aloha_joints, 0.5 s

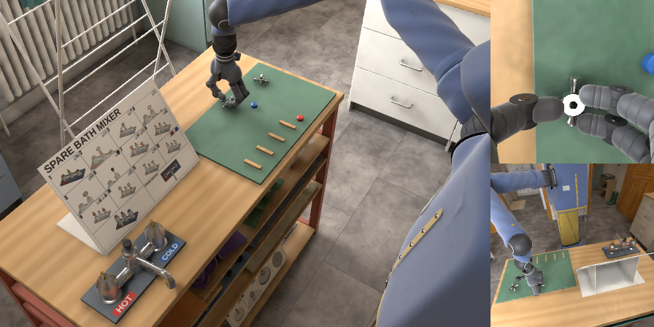R joints 106 42 -127 79 -67 17 -48, 881 -448 26, -1 0 -100, -100 9 1, 12, tips 0 -19 158, 15 15 160, -15 16 160. Torso joints 689. Base. Camera 175 694 1192, 33 -58 -74, -88 -48 -1
[1.856, 0.731, -2.214, 1.378, -1.166, 0.291, -0.844, 0.08, 0.000, -0.019, 0.158, 0.015, 0.015, 0.160, -0.015, 0.016, 0.160, 0.689, 0.000, 0.000, 0.000]

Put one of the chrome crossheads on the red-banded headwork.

[1.876, 0.734, -2.207, 1.396, -1.186, 0.294, -0.835, 0.00, 0.000, -0.010, 0.154, 0.015, 0.009, 0.157, -0.015, 0.009, 0.157, 0.689, 0.000, 0.000, 0.000]
